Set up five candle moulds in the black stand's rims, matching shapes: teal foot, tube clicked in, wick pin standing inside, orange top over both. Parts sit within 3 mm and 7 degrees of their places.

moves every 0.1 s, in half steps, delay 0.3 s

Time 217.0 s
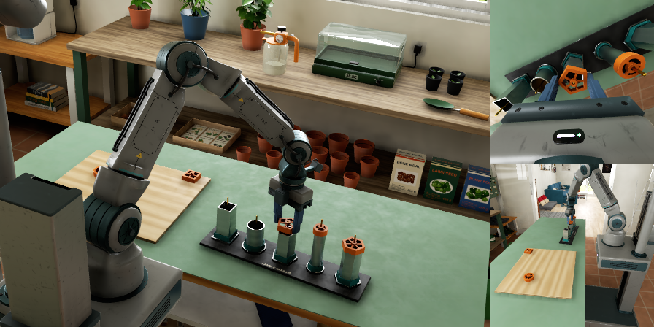C530 R542735583500600500571500430054e473623572

R500510500
R500510500
R500512500
R500512500
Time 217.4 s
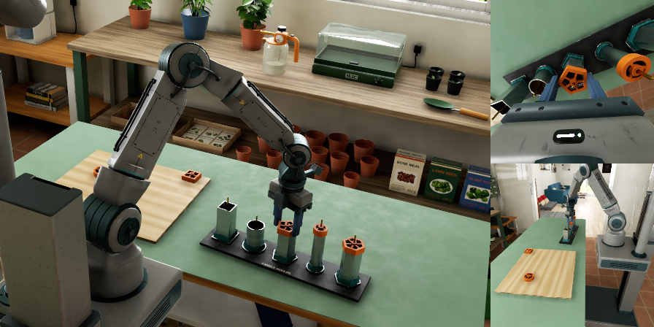C530 R542738583500600500571500430054e474624573

R500510500
R500506500
hold
hold
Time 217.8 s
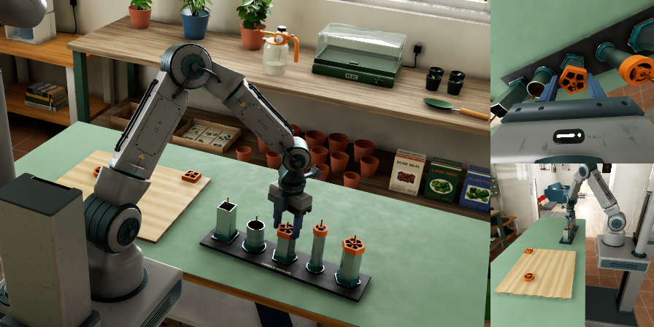C530 R542740583500600500571500430054e475625573

R500502500500500500510
R500500500
hold
hold
hold
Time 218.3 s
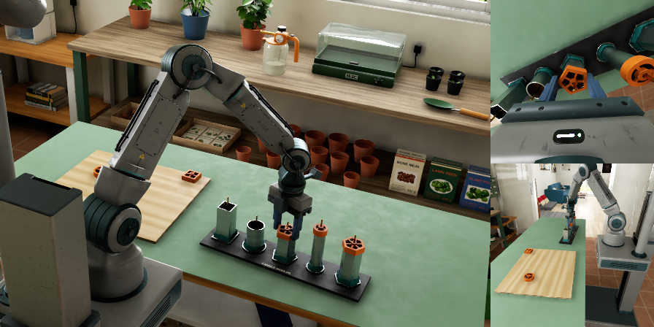C530 R542740583500600500571500430064e475625573

hold
R500480500
R497458501
R491432507
R480418513500500500503
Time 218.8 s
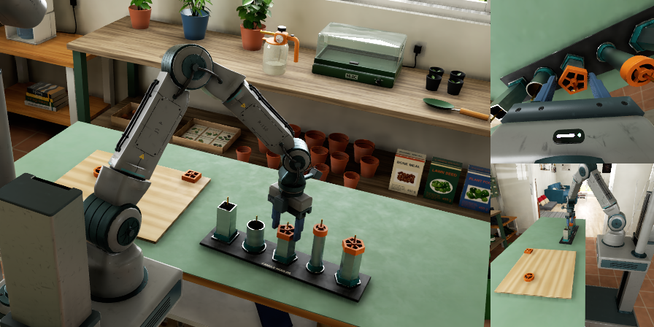C530 R542739583500600500571500430064e475624573

R459418527500498500500
R439432540
R420456554500498500500
R410474563500498500500
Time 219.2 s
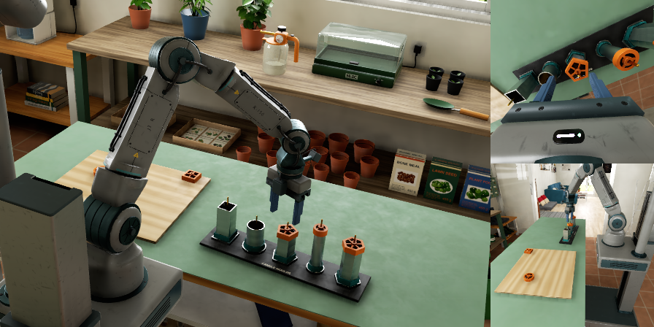C530 R537724586500600500572500430067e466618567

R405492565500496500500e445484491
R402504566
R401512568499496502500
R404514567
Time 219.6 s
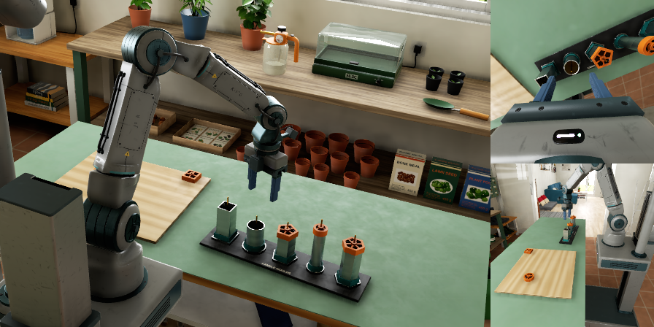C530 R520717598501600501573500431067e453612563

R404516567
R402516566500496500500
R402516566
R403516564502496501500
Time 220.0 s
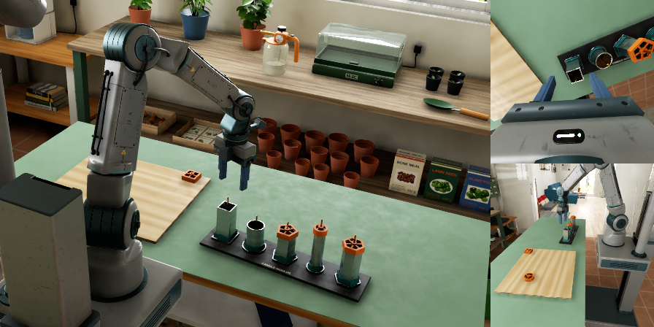C530 R500720611500600500574500433067e446612563

R405518565
R404516567502498501500
R404516567500496500500
R402516566e458518535
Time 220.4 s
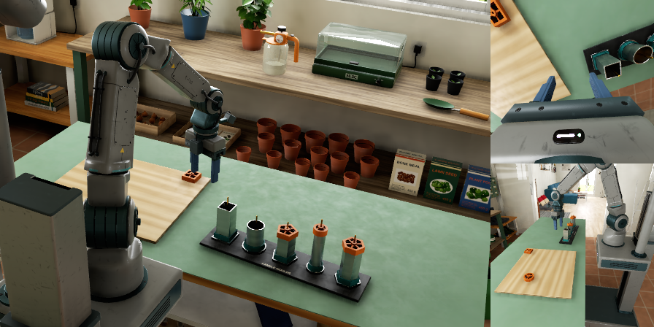C530 R480724625500600500576500434067e439613567

R402516566e457522537
R402516566501498503500e457524537
R404516567501496503500
R405516565
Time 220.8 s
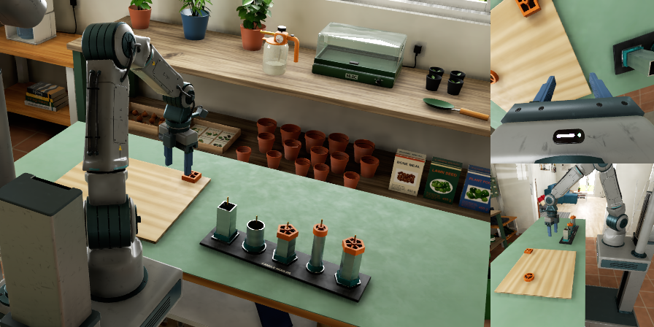C530 R460727638500600500577500436067e431616573

R403516564500496500500
R402516566
R404516567
R404518567502498501500
